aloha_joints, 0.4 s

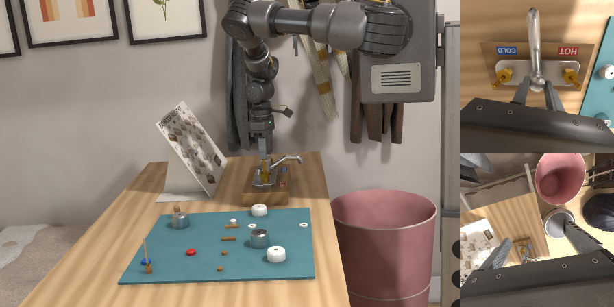R joints 152 56 -132 127 -82 32 -132, 381 -400 410, -1 0 -100, -97 -24 1, 110. L joints 103 -12 -131 92 -46 11 -166, 469 -20 124, 0 0 -100, -2 100 0, 30. Torso joints 915. Base. Camera -57 1492 575, 38 -89 -26, -92 -37 -10
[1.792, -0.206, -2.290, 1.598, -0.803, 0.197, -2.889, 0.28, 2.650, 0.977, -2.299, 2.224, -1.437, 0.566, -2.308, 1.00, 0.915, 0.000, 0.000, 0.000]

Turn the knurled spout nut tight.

[1.791, -0.208, -2.290, 1.598, -0.803, 0.197, -2.889, 0.38, 2.651, 0.978, -2.299, 2.224, -1.437, 0.566, -2.309, 1.00, 0.915, 0.000, 0.000, 0.000]
